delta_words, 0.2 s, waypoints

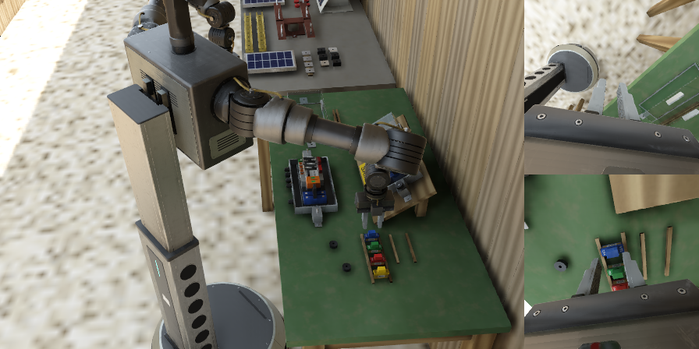R 278 1254 1221, 0 100 0, 100 0 5, 35. L -193 1101 1834, 0 100 0, 86 0 52, 20. Base. Camera 1329, -3 65 76, 100 5 0

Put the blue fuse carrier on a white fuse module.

R right 1 down 10 near 1 tipaway 0 L right 0 B500500500
